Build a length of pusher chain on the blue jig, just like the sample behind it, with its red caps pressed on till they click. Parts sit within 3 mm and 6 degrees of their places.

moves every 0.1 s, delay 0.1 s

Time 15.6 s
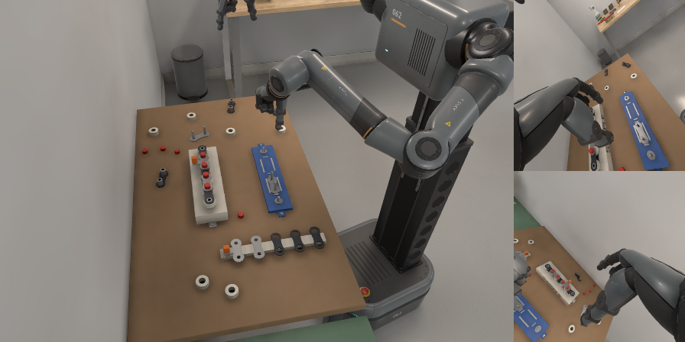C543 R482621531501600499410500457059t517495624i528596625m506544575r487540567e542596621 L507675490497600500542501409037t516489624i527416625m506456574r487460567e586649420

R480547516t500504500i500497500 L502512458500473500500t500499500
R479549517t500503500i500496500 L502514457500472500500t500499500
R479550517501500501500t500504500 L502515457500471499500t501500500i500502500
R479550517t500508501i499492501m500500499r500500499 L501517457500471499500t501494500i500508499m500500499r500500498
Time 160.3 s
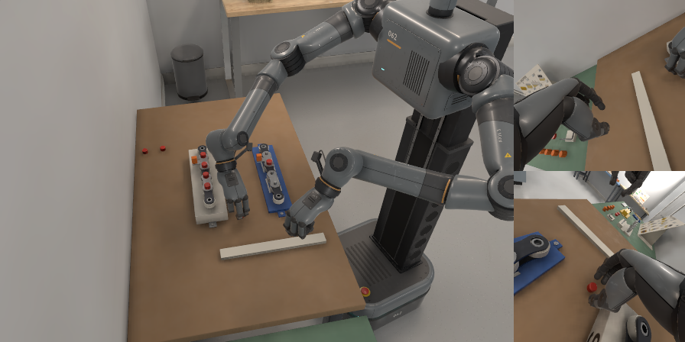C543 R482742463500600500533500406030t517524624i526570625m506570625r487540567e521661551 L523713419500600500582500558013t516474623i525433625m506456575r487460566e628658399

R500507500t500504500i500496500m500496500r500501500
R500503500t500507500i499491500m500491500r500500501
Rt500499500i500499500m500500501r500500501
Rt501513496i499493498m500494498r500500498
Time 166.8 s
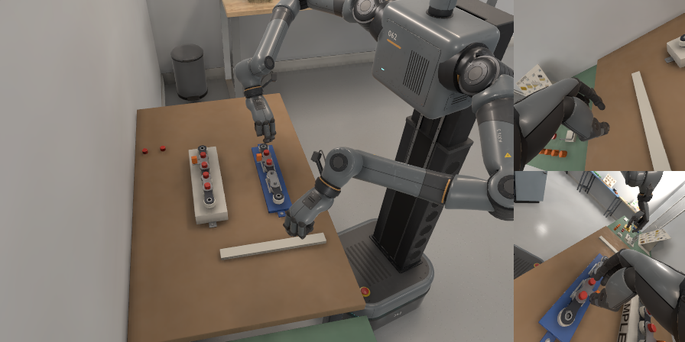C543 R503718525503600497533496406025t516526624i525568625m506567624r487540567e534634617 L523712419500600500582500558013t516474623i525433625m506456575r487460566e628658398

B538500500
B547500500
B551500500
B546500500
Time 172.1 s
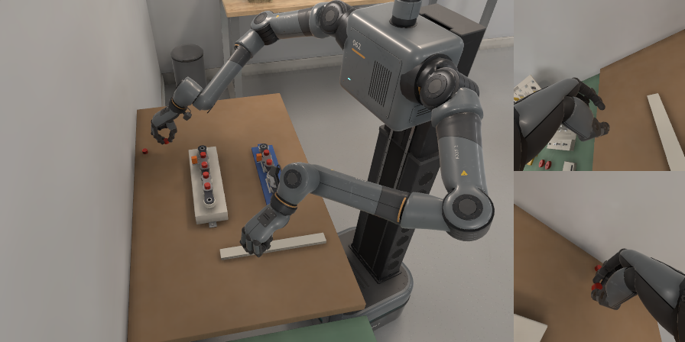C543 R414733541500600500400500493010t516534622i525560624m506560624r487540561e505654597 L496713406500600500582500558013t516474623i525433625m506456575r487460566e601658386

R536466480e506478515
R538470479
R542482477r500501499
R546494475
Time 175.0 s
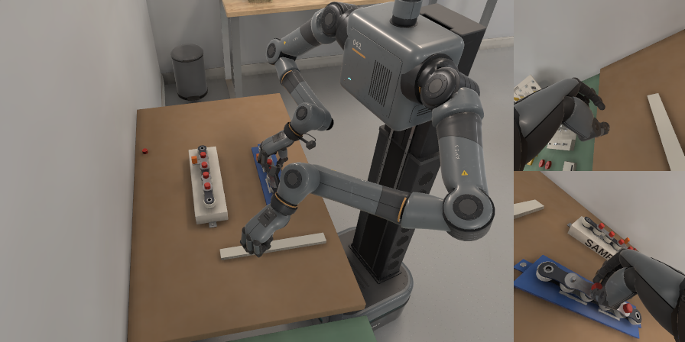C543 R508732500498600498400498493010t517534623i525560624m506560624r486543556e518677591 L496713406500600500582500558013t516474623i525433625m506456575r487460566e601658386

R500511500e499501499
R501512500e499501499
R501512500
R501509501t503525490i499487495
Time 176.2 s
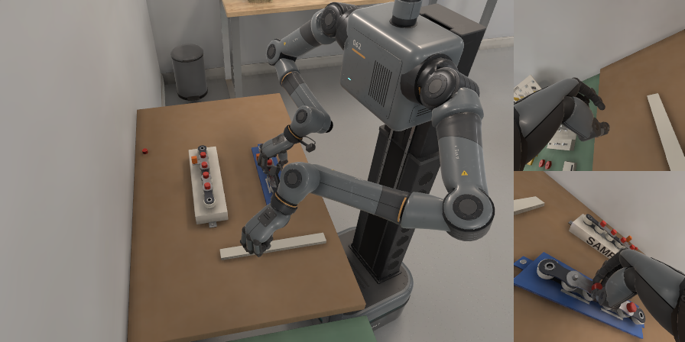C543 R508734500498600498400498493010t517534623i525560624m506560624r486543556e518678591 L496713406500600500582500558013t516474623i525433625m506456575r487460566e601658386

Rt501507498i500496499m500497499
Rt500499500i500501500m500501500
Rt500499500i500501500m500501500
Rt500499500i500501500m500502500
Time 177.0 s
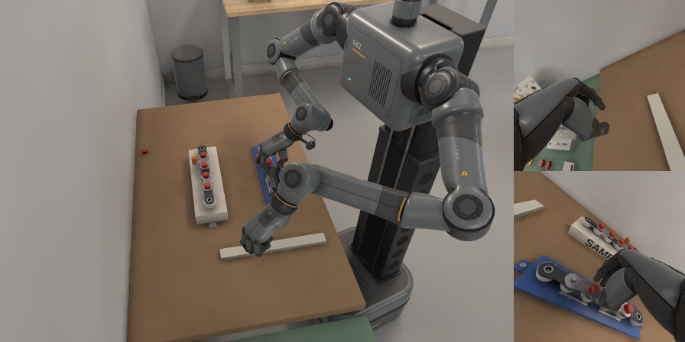C543 R507731500498600498400498493020t517528623i525565625m506565624r486542557e517677591 L496713406500600500582500558013t516474623i525433625m506456575r487460566e601658386

R463483504498507500500r500499505e489484505
R453486506498509500500r500499505e490484506
R449487508498510500500r500499505e491484506
R448487511498511500500
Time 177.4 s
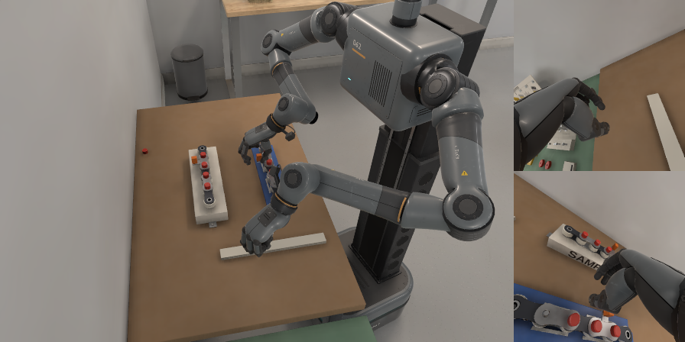C543 R491723502497600495400498504030t517524623i526570625m506570624r487541564e514671594 L496713406500600500582500558013t516474623i525433625m506456575r487460566e601658386

R449486513497512500500
R450486517497513501500r500500501
R451487519497513501500
R451491520497513501500e496488504
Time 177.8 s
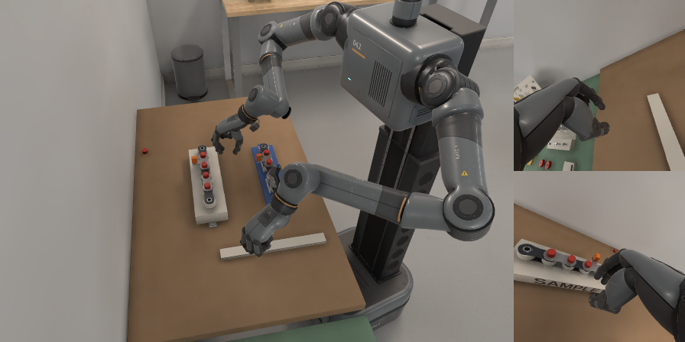C543 R469718508496600492403498523030t516524623i526570625m506570624r487540566e511665596 L496713406500600500582500558013t516474623i525433625m506456575r487460566e601658386

R451495521497514501500e495490501
R450498521497514502500e495494499
R450499520497514502500e495498496
R451501520497514502500e494500492
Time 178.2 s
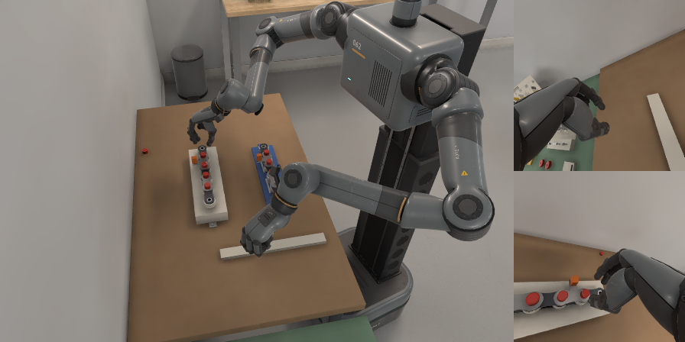C543 R447716518493599488409499542030t516523623i526570625m506570624r487540567e509661597 L496713407500600500582500558013t516474623i525433625m506456575r487460566e601659386

R452504521497514502500
R453512520497513502500
R455520519498512502500
R456524518498512502500
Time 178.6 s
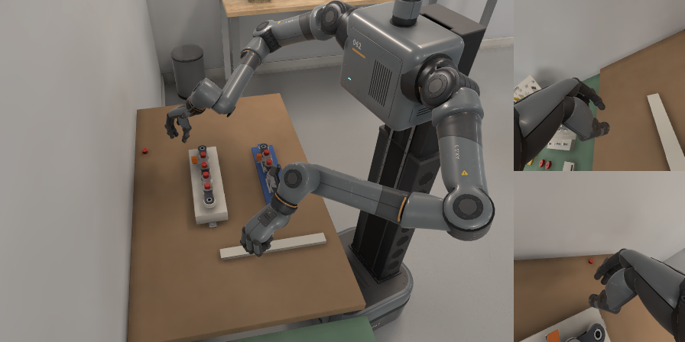C543 R426720527489598486420500560030t516523623i526570625m506570624r487540567e506662593 L496713406500600500582500558013t516474623i525433625m506456575r487460566e601658386

R457525518498512503500
R457525518498512503500e489508472
R457525517498512503500e488506467
R461522515499511503500
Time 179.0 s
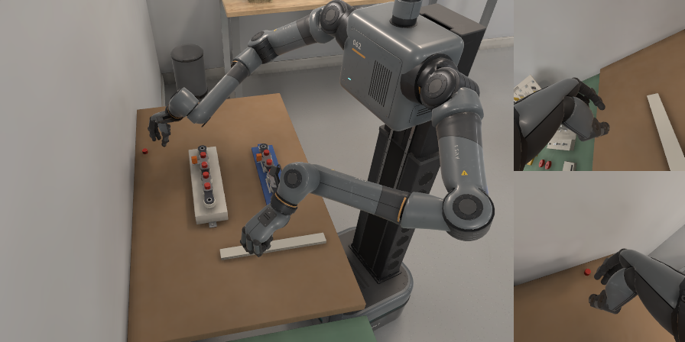C543 R407731535484598485432501574030t516523623i526570625m506570624r487540567e502666582 L496713407500600500582500558013t516474623i525433625m506456575r487460566e601658386

R466520513499510503500
R475514510499507503500
R483509507500505502500
R492505503
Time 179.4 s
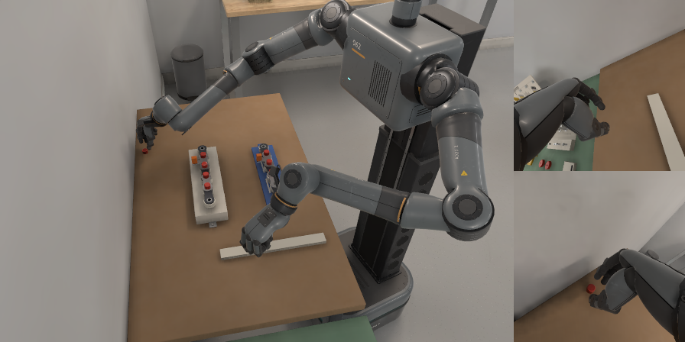C543 R393738540479597485443501582030t516523623i526570625m506570624r487540567e498668566 L496713406500600500582500558013t516474623i525433625m506456575r487460566e601658386

hold
hold
hold
hold
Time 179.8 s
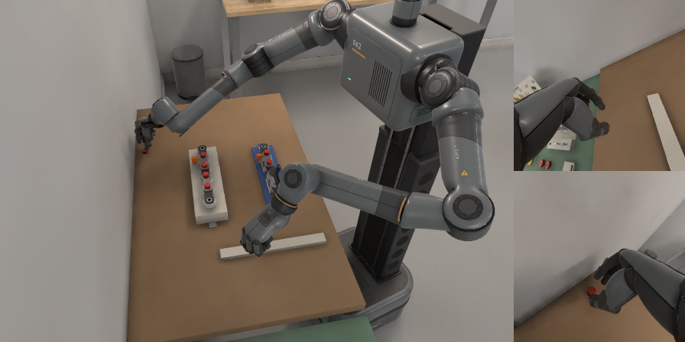C543 R392739541479597486444500583030t516523623i526570625m506570624r487540567e497668562 L496713406500600500582500558013t516474623i525433625m506456575r487460566e601658386

hold
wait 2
R500508499
R499515499t500501500i500498500m500498500
R498517499t500504500i500496500m500496500
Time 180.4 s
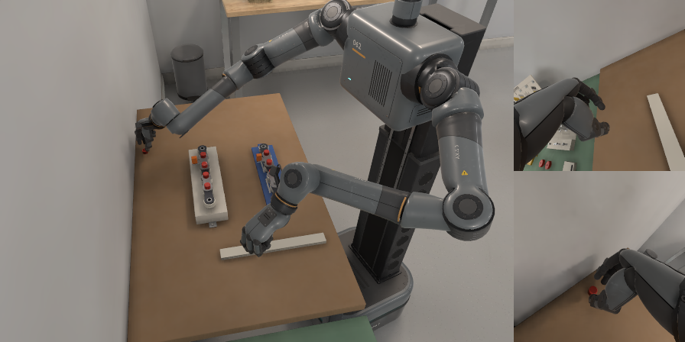C543 R392742541479597486444500583030t516523623i526570625m506570624r487540567e497669561 L496713407500600500582500558013t516474623i525433625m506456575r487460566e601658386

R499514500t500506500i499494500m500494500
R500508500t500510500i499489500m500490500
Rt500510500i500495500m500496500
R501501500t500505501i499495500m500496501
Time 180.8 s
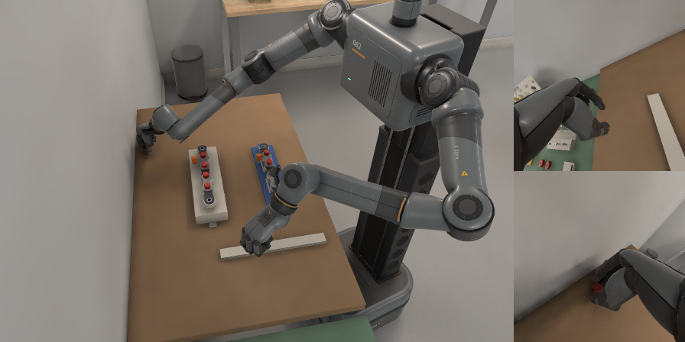C543 R391746541479597486444500583015t516531623i525562625m506562624r487540567e497670555 L496713406500600500582500558013t516474623i525433625m506456575r487460566e601658386

Rt501502499i500496499m500498499
Rt502512496i499490497m500493497r500500498
Rt503523490i499486494m500488494r500500497
Rt503526489i499486494
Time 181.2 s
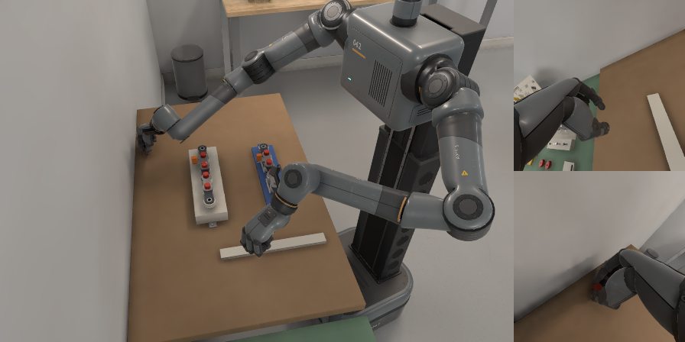C543 R391746540479597486444500583012t517532623i525560625m506560624r487540566e497670555 L496713406500600500582500558013t516474623i525433625m506456575r487460566e601658386

R501499500t503526490i499485495m500487495r500500497
R503491499500498500500r500500497
R508481497500494500500m500486494
R519477493499487499500t504525490r500500497
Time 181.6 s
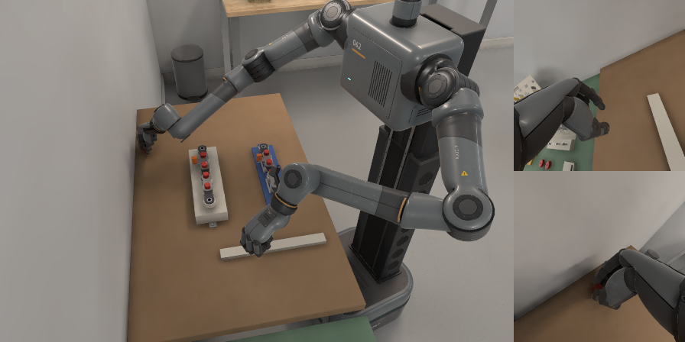C543 R392744540479597485442500581010t516533623i525560625m506560624r487540562e497670558 L496713406500600500582500558013t516474623i525433625m506456575r487460566e601658386

R529477489499480499500e516501555
R534476486500475500500e518497553
R537475483500472500500r500501498
R540475482500471499500
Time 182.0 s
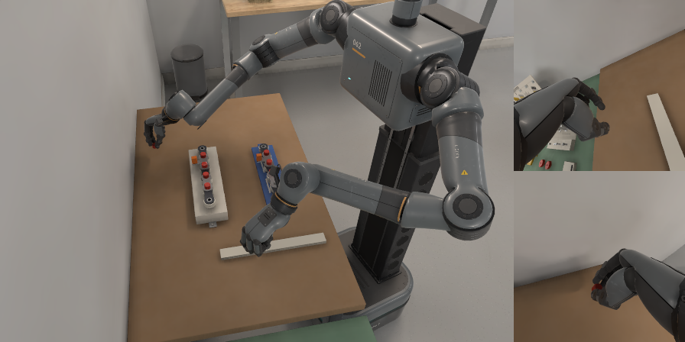C543 R405733534484597480420499560010t516533623i525559625m506560624r487540559e503669580 L496713407500600500582500558013t516474623i525433625m506456575r487460566e601658386

R540476482500471499500
R540475482499470499500r500501498
R540476482499470498500
R539479482500471498500e507469525
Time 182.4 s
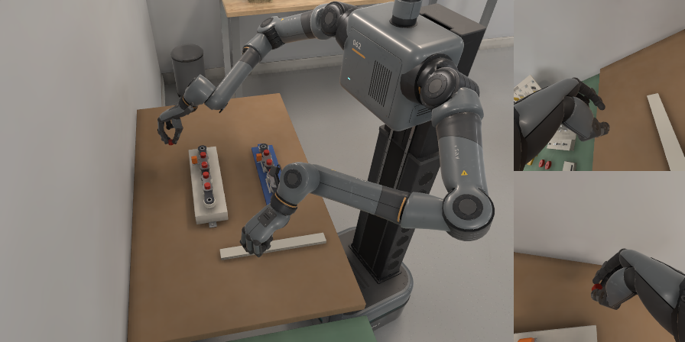C543 R423722526494597475402499520010t516533623i525559625m506560624r487542557e510661598 L496713406500600500582500558013t516474623i525433625m506456575r487460566e601658386

R539483482500471499500e505468520
R539488482499471499500
R539493482499471499500
R539497483500471499500
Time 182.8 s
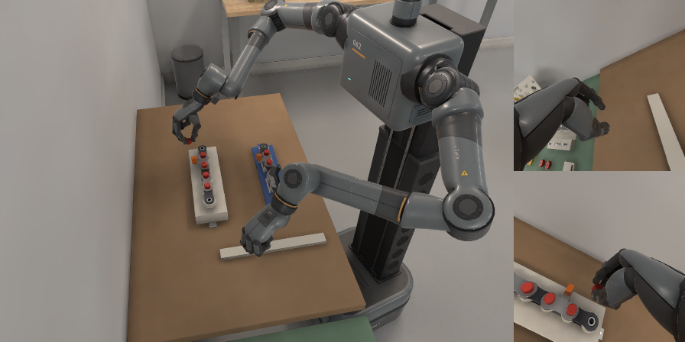C543 R440715518505597475403499477010t516533623i525559625m506560624r486542556e513649607 L496713406500600500582500558013t516474623i525433625m506456575r487460566e601658386

R539499482500470499500
R539500481500470499500
R539501481499471499500
R540504481499471499500
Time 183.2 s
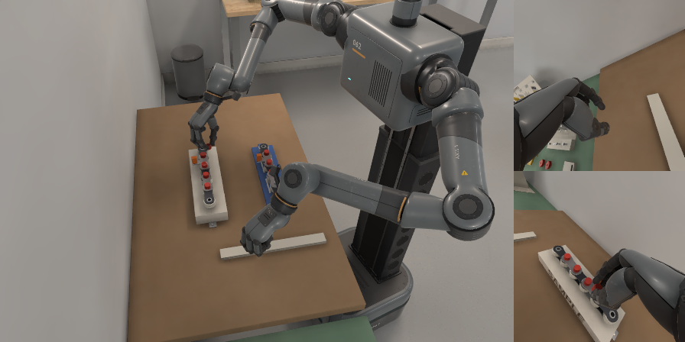C543 R458715510516597480422500438010t516533623i525559625m506560624r486542556e513641609 L496713406500600500582500558013t516474623i525433625m506456575r487460566e601658386

R539507481500471499500
R539509481500471499500
R540511481500471499500
R540512481500471499500
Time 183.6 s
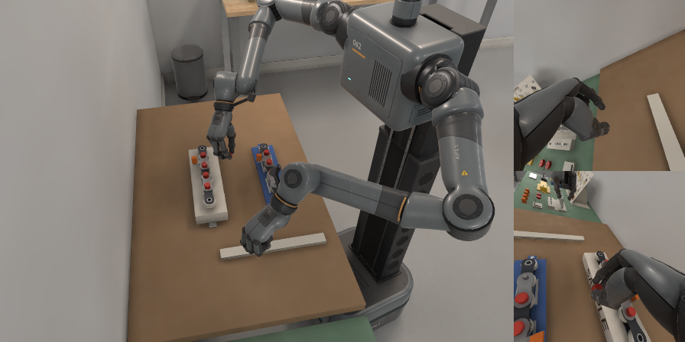C543 R475719502523597489455500411010t516533623i525559625m506560624r486542556e510639606 L496713406500600500582500558013t516474623i525433625m506456575r487460566e601658386

R540512480500471499500
R540512480500471500500
R540512481500472500500
R537511482500474499500
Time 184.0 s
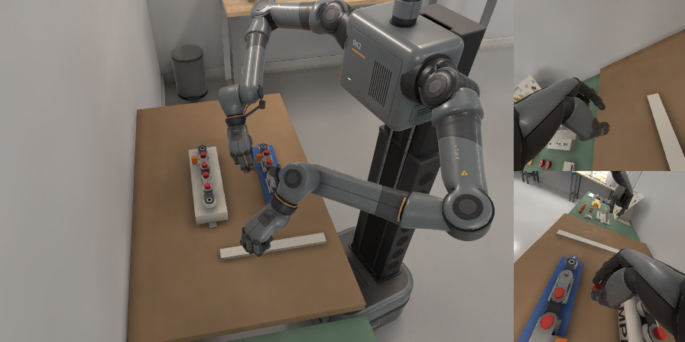C543 R493724494525597499497500400010t516533623i525559625m506560624r486542556e505646600 L496713406500600500582500558013t516474623i525433625m506456575r487460566e601658386

R533510484500476499500
R526508488500481500500
R518505492500487500500
R510502495500493500500
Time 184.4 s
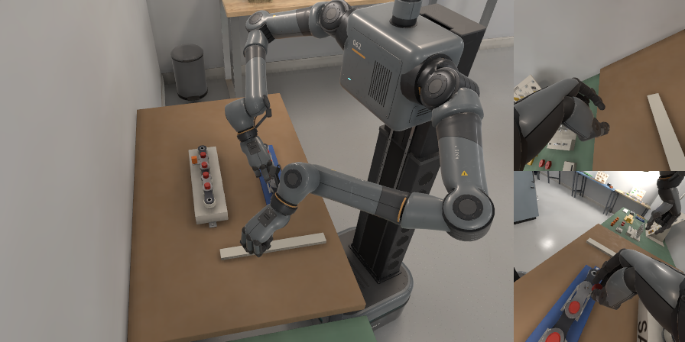C543 R506728488524597507529500404010t516533623i525559625m506560624r486542556e500653591 L496713406500600500582500558013t516474623i525433625m506456575r487460566e601658386

hold
hold
hold
R500500500
R502502501
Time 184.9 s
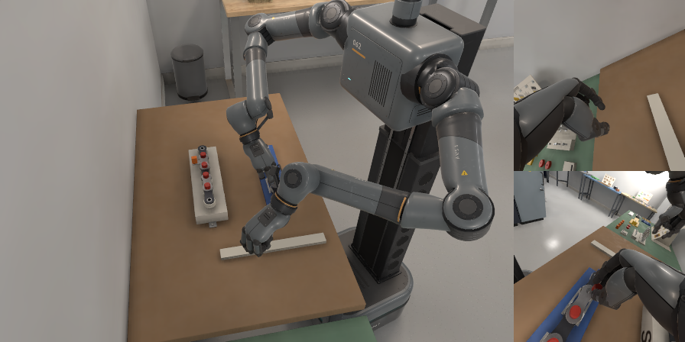C543 R507728487524597508533500406010t516533623i525559625m506560624r486542556e500655588 L496713406500600500582500558013t516474623i525433625m506456575r487460566e601658386

R508505503498500503500
R512507504497500506500e505498510
R509508503e503500505
R503509501499500501500e501503500
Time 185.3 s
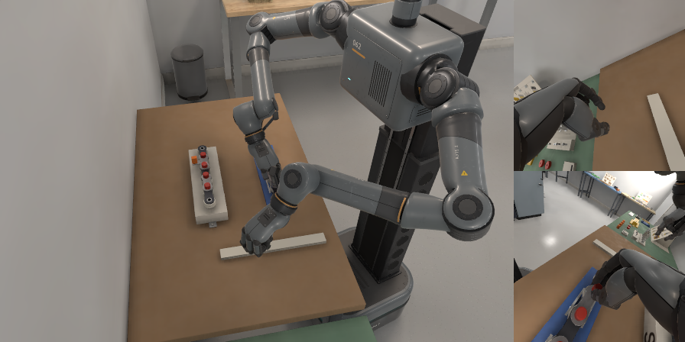C543 R511731488519598506533499406010t516533623i525559625m506560624r486542556e501654591 L496713406500600500582500558013t516474623i525433625m506456575r487460566e601658386

R500510500
R499511500
R500513500
R501513501
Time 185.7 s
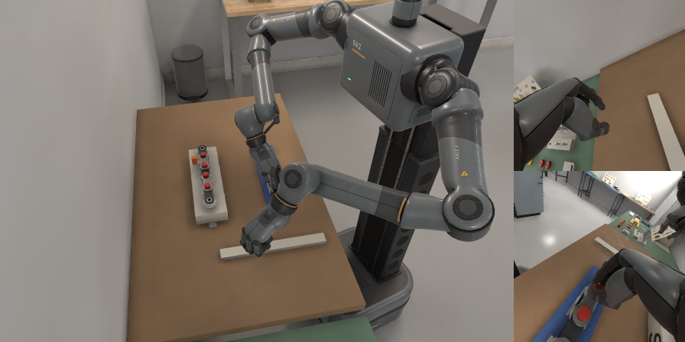C543 R511734488519598505533498406010t517533623i525559625m506559624r486542556e501656590 L496713406500600500582500558013t516474623i525433625m506456575r487460566e601659386

R500513502
R500510502 L499502498
R499503502
R499498502
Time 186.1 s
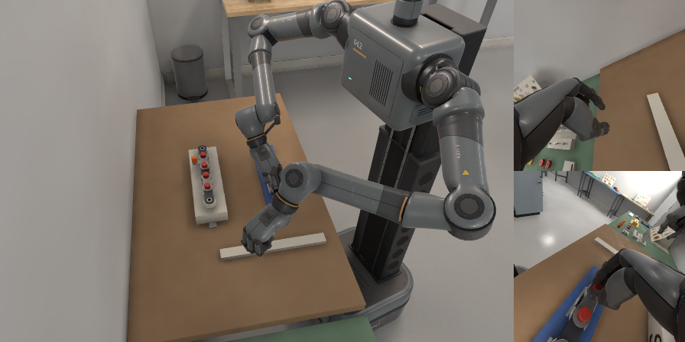C543 R511734487518598504533498406010t517532623i524558624m506559623r486542556e501657590 L497713406500600500582500558013t516474623i525433625m506456575r487460566e601658386

R500498501
R500499501 L499498501
R500499501
L500500501
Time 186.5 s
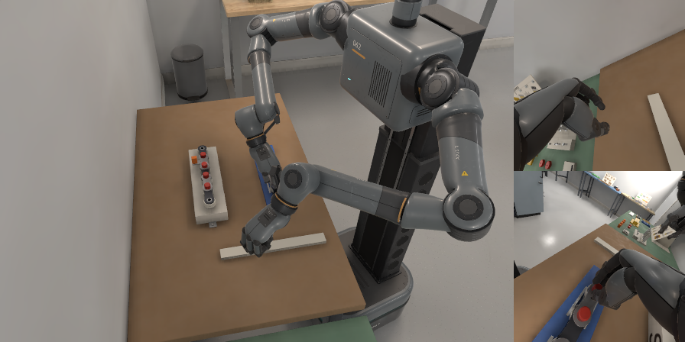C543 R511734488519598505533499406010t517532623i525558625m506559624r486542556e501656590 L496712406500600500582500558013t516474623i525433625m506456575r487460566e601659386

hold
Rt502517494i499491496m500491496
Rt500504499i500498499m500498499
R500500501t500499500i500501500m500501500
Rt500499500i500501500m500502500
Rt500499500i500501500m500502500
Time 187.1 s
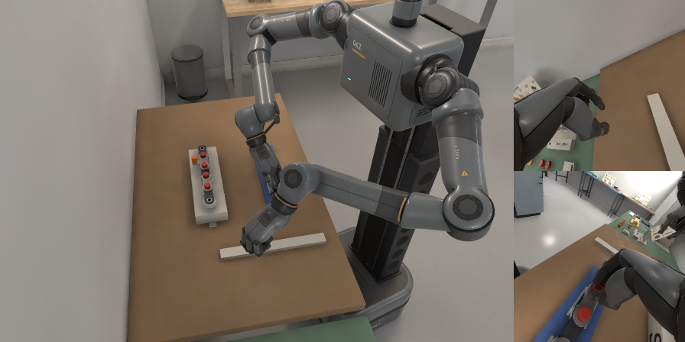C543 R511734488519598505533499406013t516531623i525560625m506560624r486542556e501656590 L496713406500600500582500558013t516474623i525433625m506456575r487460566e601659386

Rt500498500i500502500m500502500
R500497500t500494500i501508500m500506500r500499502
R499488500t500495500i501508499m500507500r500499505
R498478500t500498500i500505500m500505500r500498506
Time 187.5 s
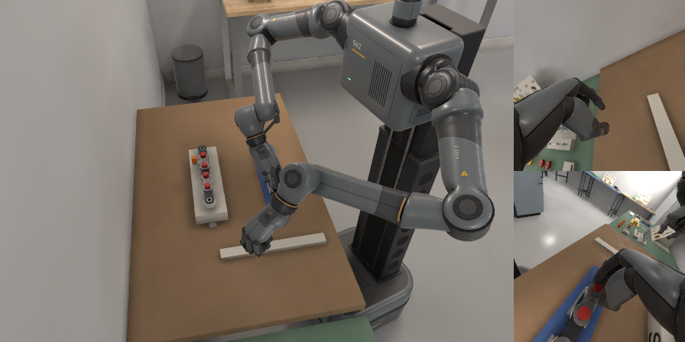C543 R511733488519598505533499406022t516527623i525565625m506565624r487542557e501656590 L496713406500600500582500558013t516474623i525433625m506456575r487460566e601659386

R493470501t500495500i501506500m500507500r500499506
R487465503t501490500i501510500m500510500r500499505
R482461504t501485500i501514500m500514500r500500504
R480460505t500487500i501512500m500512500 L500500499
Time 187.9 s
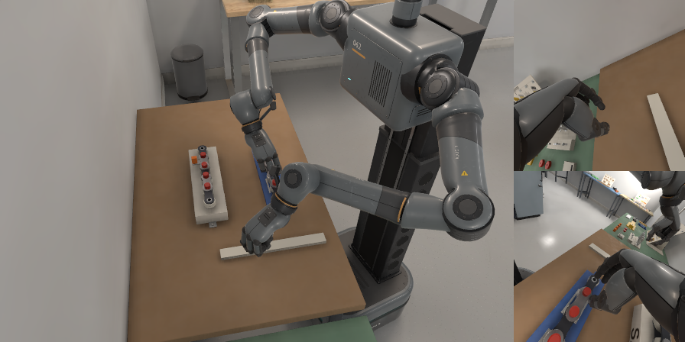C543 R507719489519598505533499406040t517519623i526575625m506575624r487540565e501649593 L496713407500600500582500558013t516474623i525433625m506456575r487460566e601659386

R481464504
R485470504 L500500500
R489479503
R492487502
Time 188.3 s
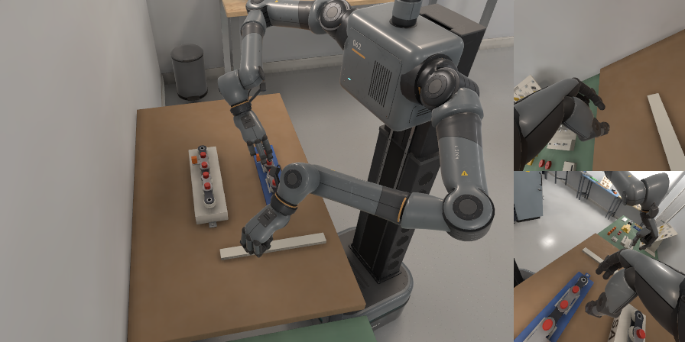C543 R499705491519598505533499406059t517509623i527585625m506585624r487540566e500641595 L496713406500600500582500558013t516474623i525433625m506456575r487460566e601659386

R496494501
hold
hold
hold
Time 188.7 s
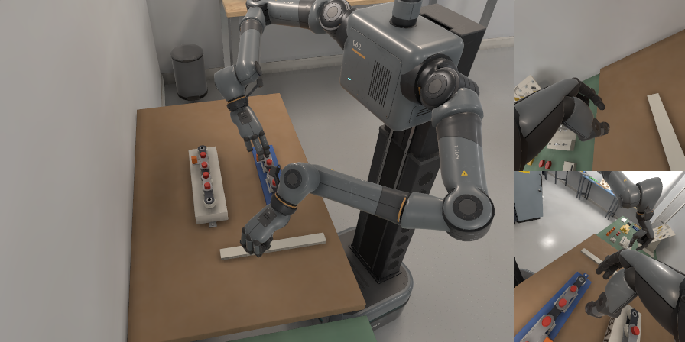C543 R498703492519598506533499406060t516509623i527585625m506585624r487540566e500639596 L496713406500600500582500558013t516474623i525433625m506456575r487460566e601659386

hold
hold
hold
hold
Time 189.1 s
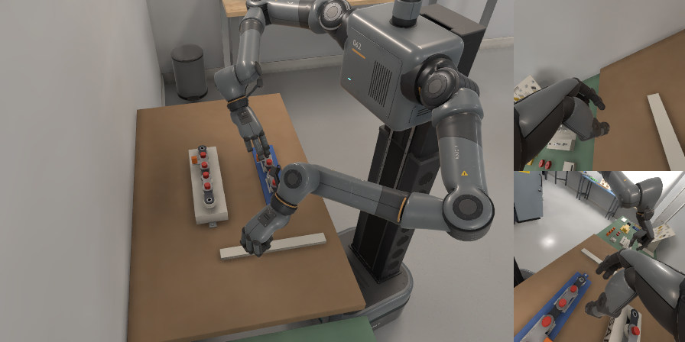C543 R498703492519598506533499406060t516509623i527585625m506585624r487540566e500639595 L496713406500600500582500558013t516474623i525433625m506456575r487460566e601659386

hold
hold
hold
hold
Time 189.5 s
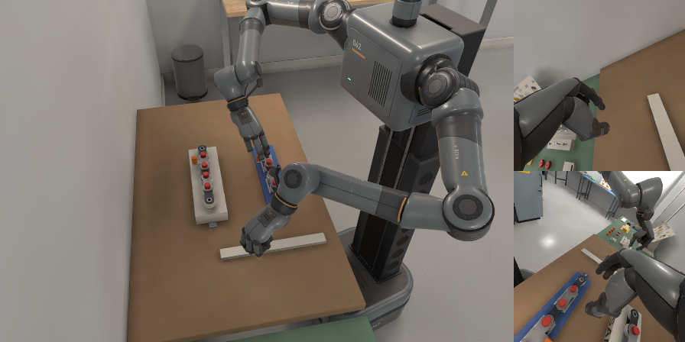C543 R498703492519598506533499406060t516509623i527585625m506585624r487540566e500639595 L496713406500600500582500558013t516474623i525433625m506456575r487460566e601659386

done
